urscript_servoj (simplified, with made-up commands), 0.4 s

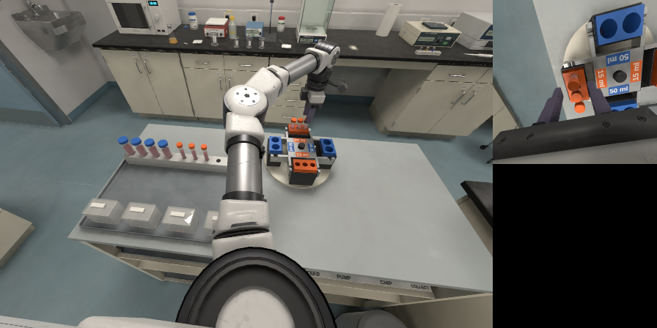R joints -14 101 96 55 78 91 46, 887 -164 161, 1 -1 -100, -100 -4 -1, 44. Torso joints 672. Base. Head 6 50. Camera 247 8 609, 64 7 -77, 11 -99 0
servoj([-0.2374, 1.7618, 1.6733, 0.9653, 1.3546, 1.5858, 0.8055])
rq_move(153)
set_torso([0.672])
set_base([0.000, 0.000, 0.0000])
set_head([0.1053, 0.8741])

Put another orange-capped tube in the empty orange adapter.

servoj([-0.4262, 1.8236, 1.6234, 1.1685, 1.3172, 1.6106, 0.7934])
set_base([0.000, 0.000, 0.0001])
